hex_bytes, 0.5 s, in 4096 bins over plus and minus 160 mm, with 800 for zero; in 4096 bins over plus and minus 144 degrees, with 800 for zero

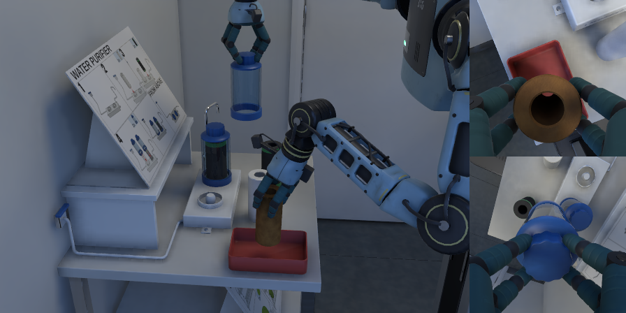R 22 340 1225, -1 100 0, -95 -1 -30, 28, tips 19 -22 130, 19 22 131, -19 21 130, -19 -21 130. L 68 565 911, -32 93 18, 48 0 88, 40, tips 19 28 130, 19 -28 131, -19 -28 131, -19 28 131. Base. Camera 1496, -1 45 89, 100 1 0

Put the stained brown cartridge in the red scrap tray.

800800800800800800E1E8008008008007FF7F38008008008007FF7F3774808977800800800C7A800800800800800800800800800800800800800800800
